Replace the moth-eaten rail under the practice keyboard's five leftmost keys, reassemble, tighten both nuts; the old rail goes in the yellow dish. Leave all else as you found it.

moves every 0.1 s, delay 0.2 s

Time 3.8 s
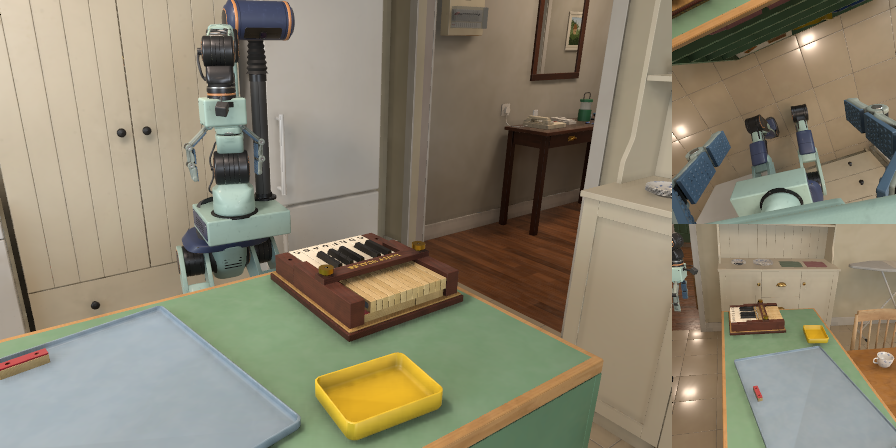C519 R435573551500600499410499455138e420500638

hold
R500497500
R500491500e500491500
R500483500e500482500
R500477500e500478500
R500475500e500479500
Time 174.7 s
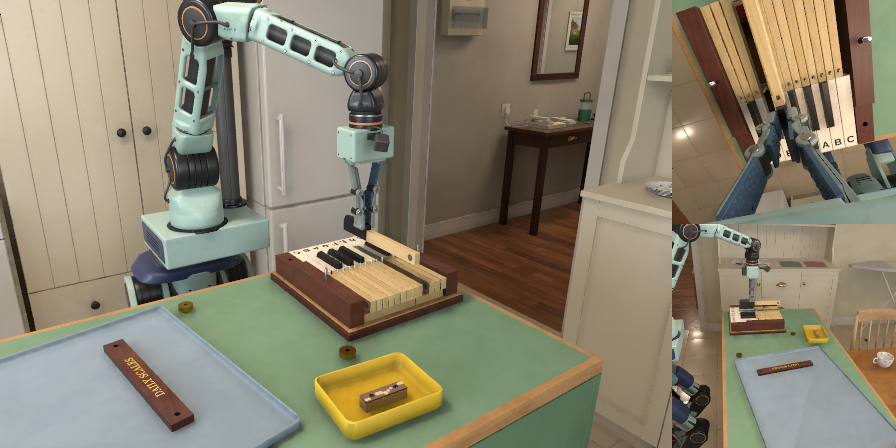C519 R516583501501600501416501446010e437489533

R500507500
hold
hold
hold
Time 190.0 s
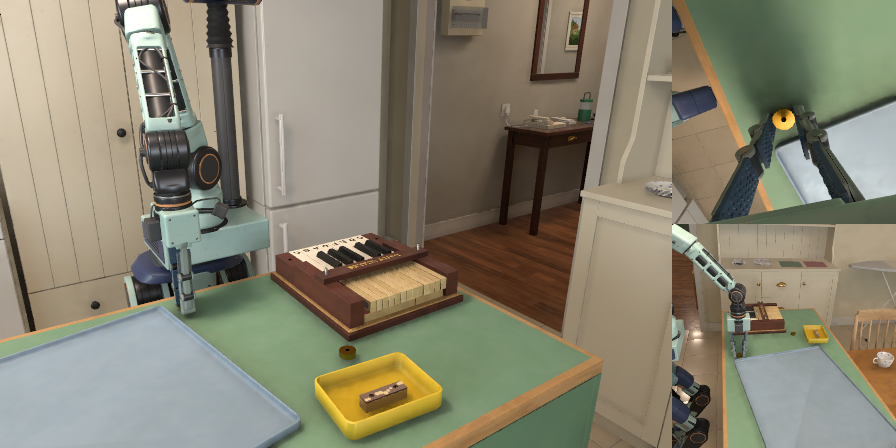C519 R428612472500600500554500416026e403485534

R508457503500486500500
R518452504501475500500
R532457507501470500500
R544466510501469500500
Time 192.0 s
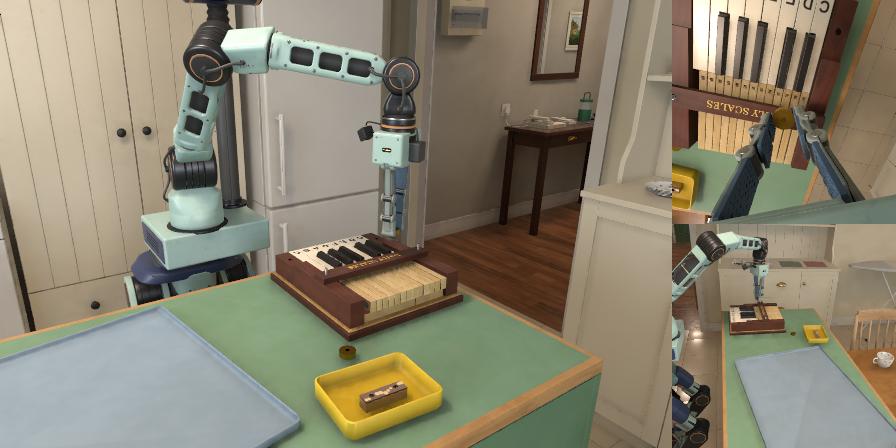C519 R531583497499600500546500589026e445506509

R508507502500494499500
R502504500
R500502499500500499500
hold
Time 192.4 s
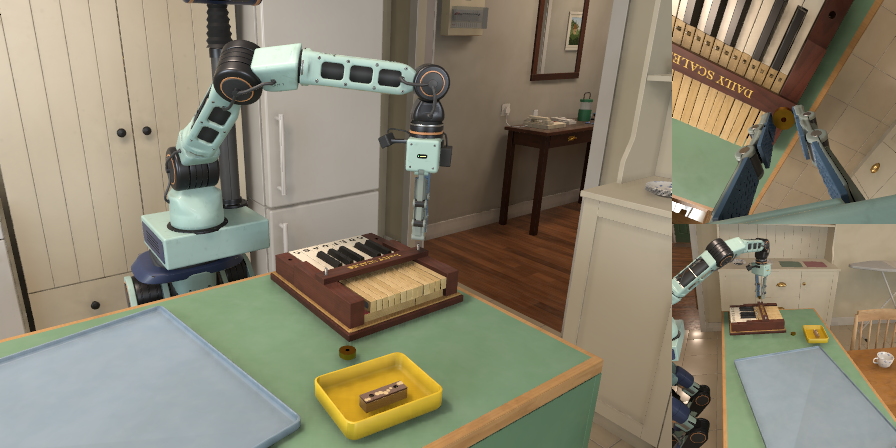C519 R542587499499600500526500597026e455513509

hold
hold
R499501501
R499503501
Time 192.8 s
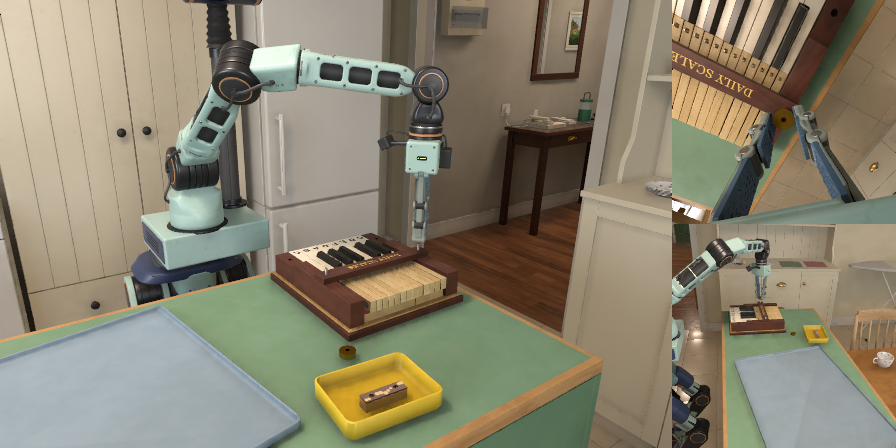C519 R542587499500600500526500597026e454513508

R500505501
R500508500
R500509500
R500508501
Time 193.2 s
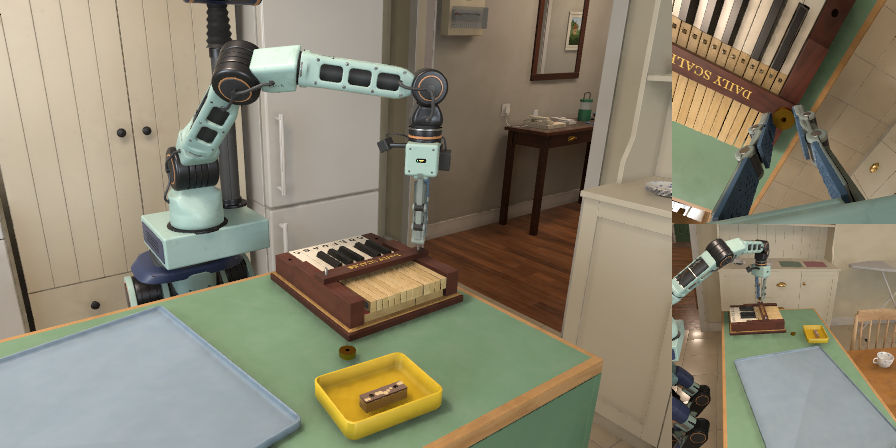C519 R541589499500600500526500597026e454513508

R500505501
hold
hold
R499502501500525500500
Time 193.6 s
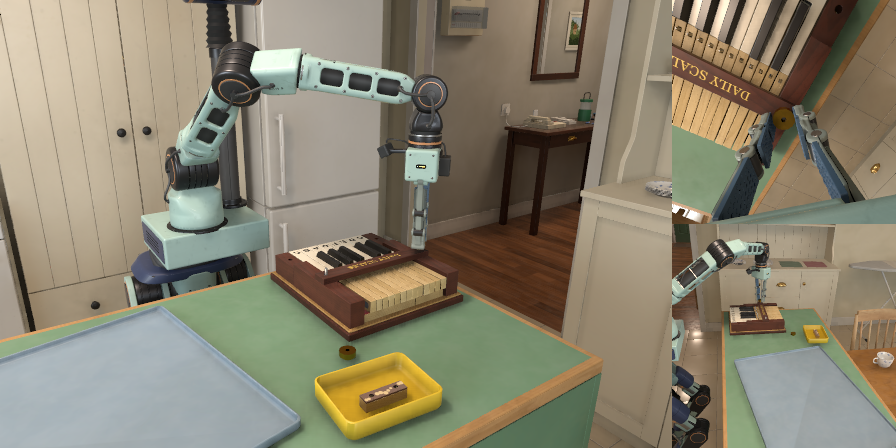C519 R542591499500600500526500597026e454514507

R499502501500550500500
R499502501500559501500
R500502501500560501500
R500502502500561501500
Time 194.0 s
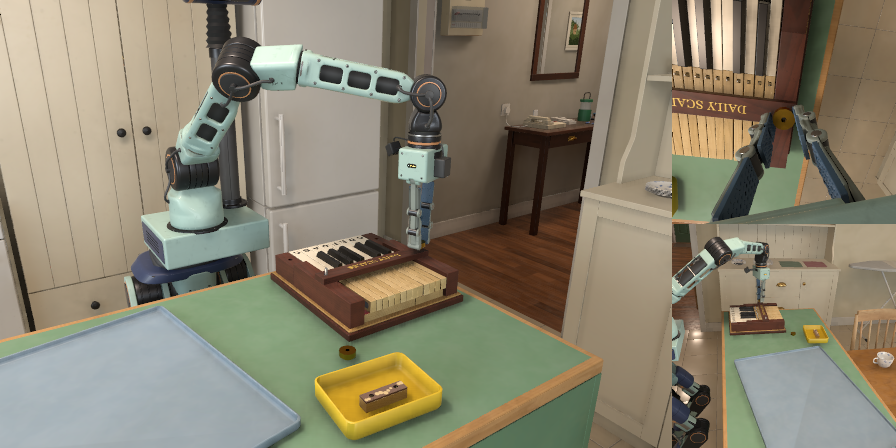C519 R541591499501600500567500575026e454511510

R500502502500562501500e503493511
R500502502500561501500
R500502502500561501500
R500503502500561501500
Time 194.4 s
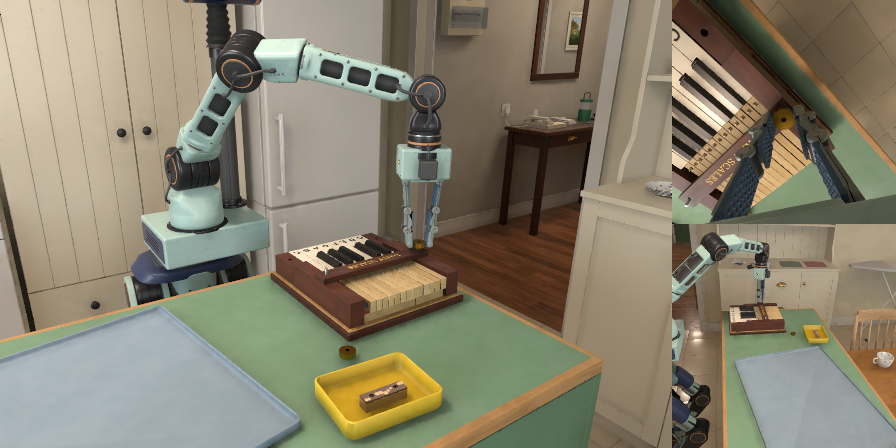C519 R541591499501600500600499495026e456508515

R500503502500561501500
R500503502500561501500
R500503501500561501500
R501503501500561501500
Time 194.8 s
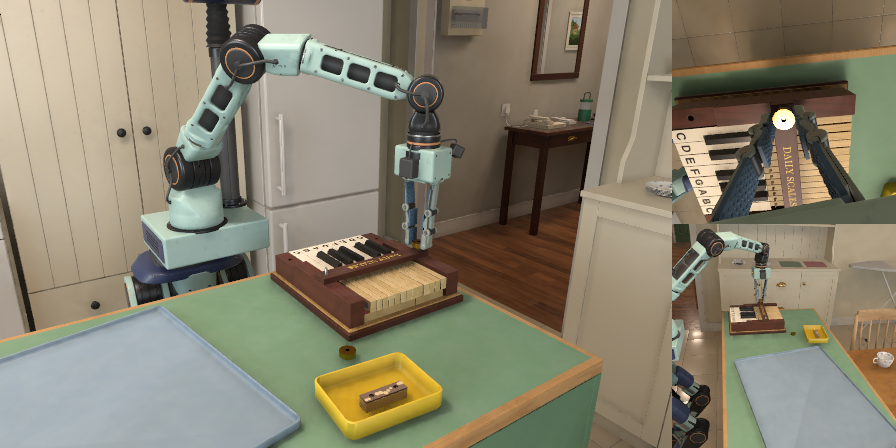C519 R541591499501600500549499413026e458504522

R501503501500561501500
R501503501500561501500
R500503501500560500500e504499509
R500503501500561500500
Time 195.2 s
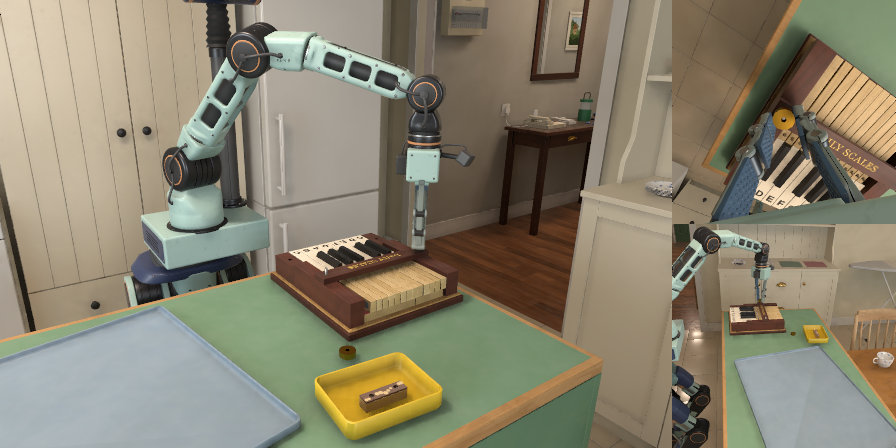C519 R541591499500600500473500404026e460503526

R500503501500561500500
R500503500500560501500
R500503500500561501500
R500503500500561501500
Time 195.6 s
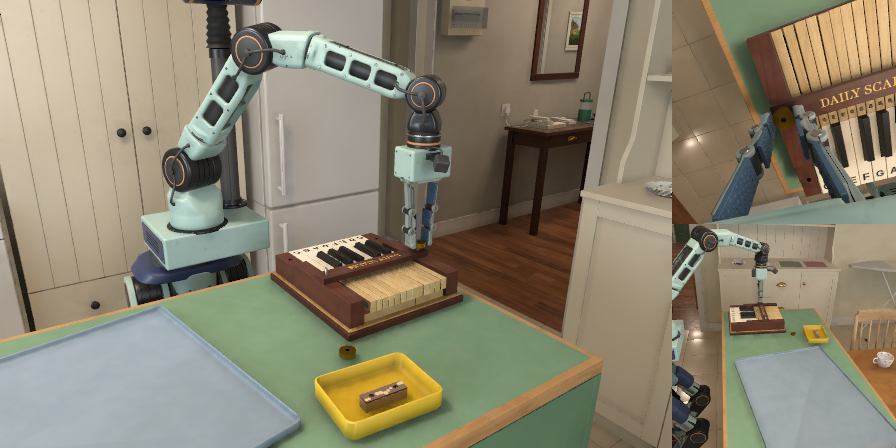C519 R541591499501600500408501461026e461502531

R500503500499561501500
R500503500499561501500
R500503500500561501500
R499503500500561501500
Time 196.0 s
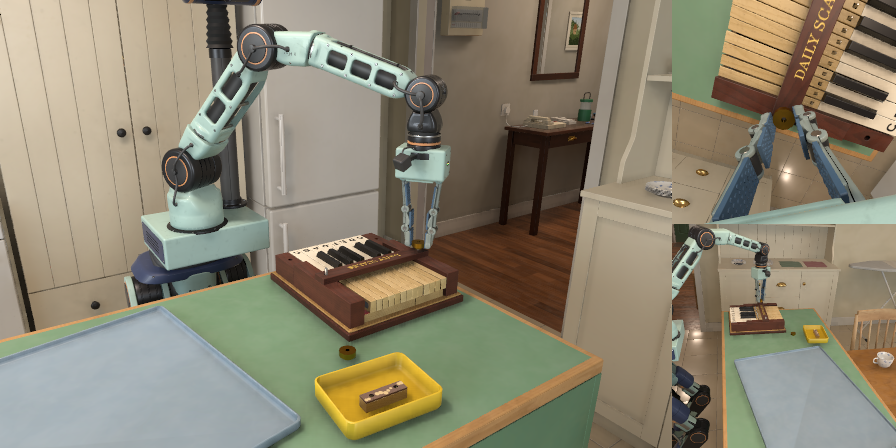C519 R542591499501600500412501547026e464501536

R499503500500560501500
R499503501500561501500
R499503501500558501500
R499503501500544501500
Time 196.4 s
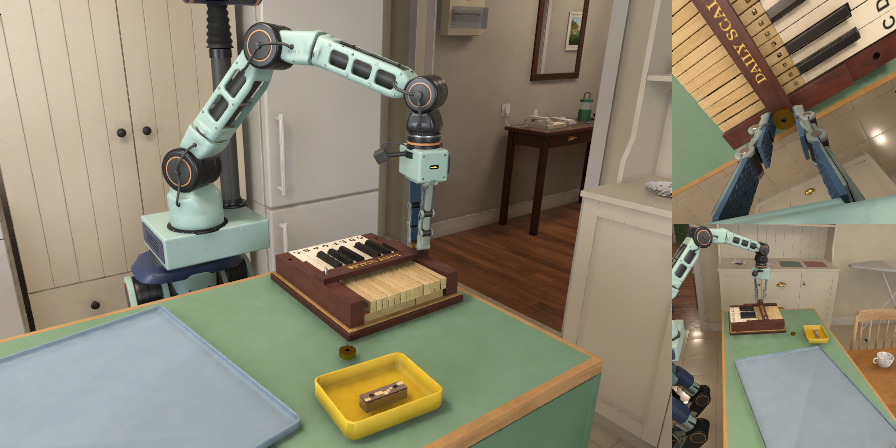C519 R542591499501600500482501598026e466501541

R499503501501529501500
R499503501501521501500e509504510
R498504501501520501500e518508525
R498504500500520501500e526515536
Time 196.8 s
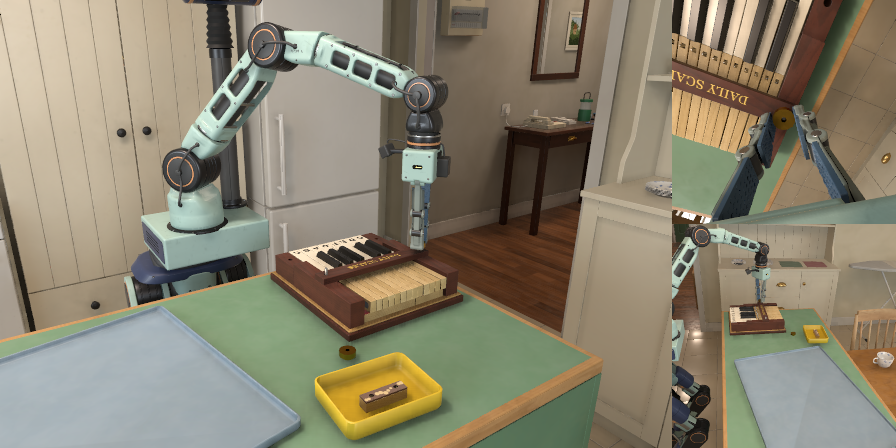C519 R542591499501600500539500592026e468502544

R499503500500520502500e530523540
R499502500500514501500e523520529
hold
R500502500499501501500
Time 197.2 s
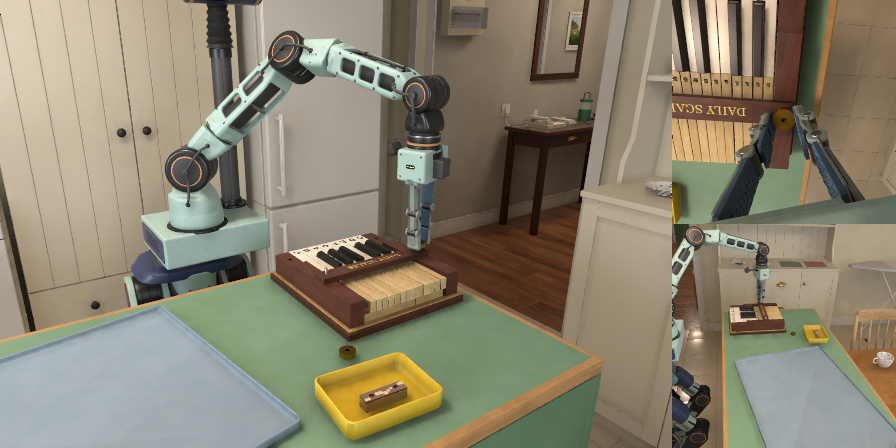C519 R542592500500600501563499578026e477507557

hold
R499502500500500501511
R499502500500499500500
R500501500499496500500
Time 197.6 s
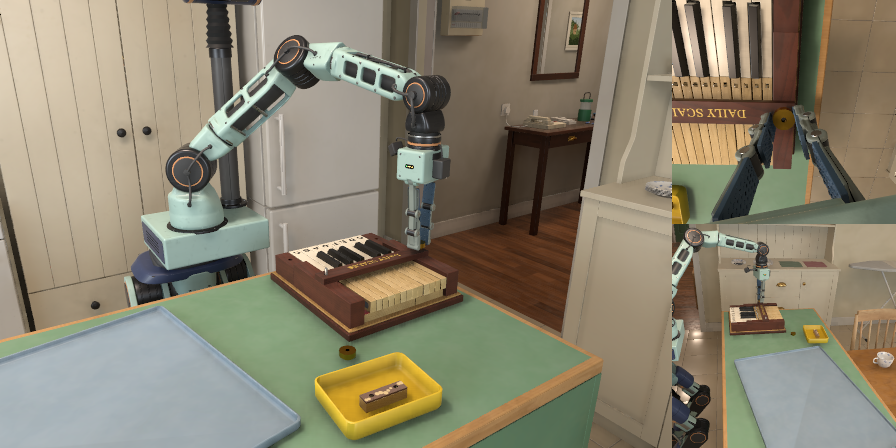C519 R542592500500600500564500576027e479510561

R500499501499480500500
R500500500500458500500
R500500499500445500500
R500500500500442500500
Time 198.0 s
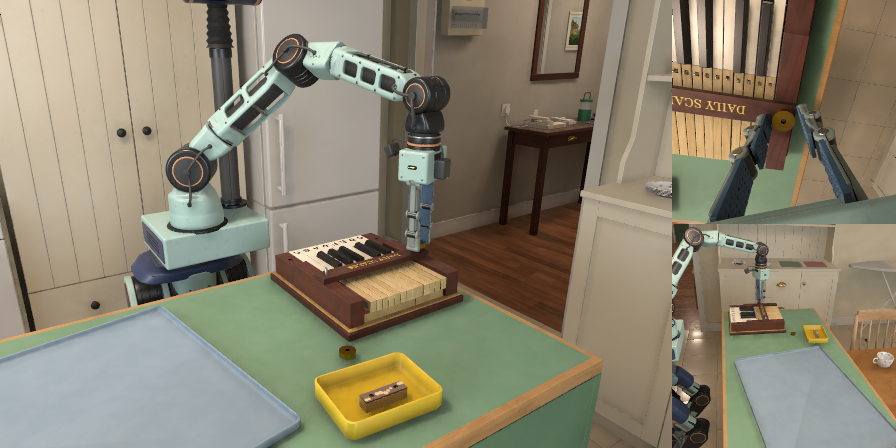C519 R541592500500600500547500588038e478509560

R500500501500441500500
R500500500501442500500
R500500499501442499500e494496491
R500500500500442499500
